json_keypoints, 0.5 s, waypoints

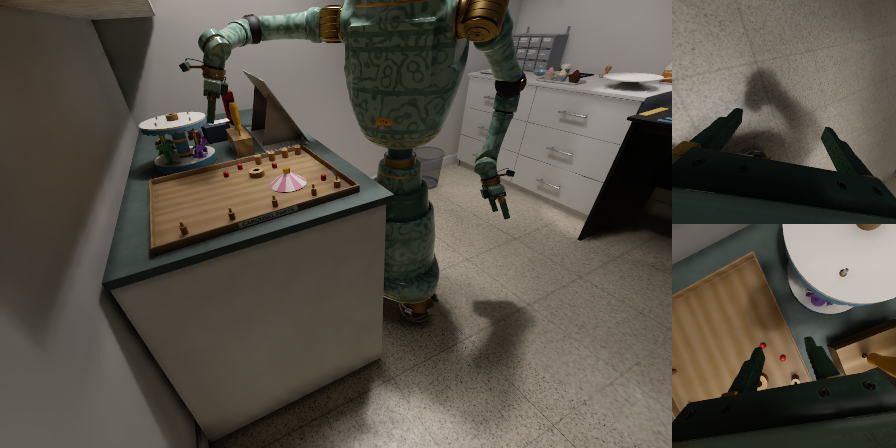R 478 -470 990, 24 -21 -95, -65 -76 1, 56. L -124 392 543, 8 46 -89, 84 45 31, 110. Base. Camera 1104 468 1233, -67 -49 -55, -56 83 -6
{"right": {"points": [449.5, -444.7, 1103.6, 502.5, -441.3, 989.4, 453.0, -499.3, 990.2]}, "left": {"points": [-133.3, 337.2, 649.2, -69.0, 421.2, 562.9, -178.2, 363.0, 522.9]}, "base": [0.0, 0.0, 0.000]}

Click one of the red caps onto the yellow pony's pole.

{"right": {"points": [460.3, -381.7, 1066.2, 509.2, -433.6, 962.5, 434.6, -449.5, 963.3]}, "left": {"points": [-133.1, 337.3, 649.2, -68.8, 421.2, 562.9, -178.0, 363.0, 522.9]}, "base": [0.1, 0.0, -0.001]}
